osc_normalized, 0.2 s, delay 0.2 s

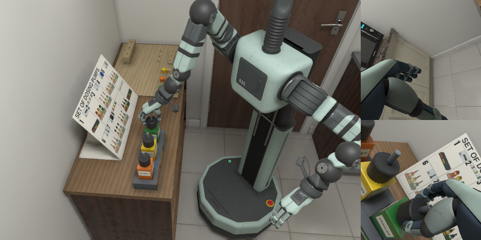R 475 -186 158, 0 0 -100, 91 -40 0, 40, tips 12 13 105, 20 65 105, 6 66 106, -9 35 50. L 341 419 192, 1 1 -100, -100 5 -1, 81, tips 13 10 103, 18 -89 104, 3 -89 105, -11 -90 102. Base. Camera 849 584 1067, -38 -57 -73, -83 56 0

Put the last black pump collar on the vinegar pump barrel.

[0.000, -0.001, 0.002, -0.008, 0.007, -0.627, 0.36, 0.000, 0.000, 0.000, 0.000, 0.000, 0.000, 0.000, 0.000, 0.000, 0.000, 0.000, 0.000, 0.002, -0.001, 0.000, 0.000, 0.000, 0.000, -1.00, 0.000, 0.000, 0.000, 0.000, 0.000, 0.000, 0.000, 0.000, 0.000, 0.000, 0.000, 0.000, 0.000, 0.000, 0.000]
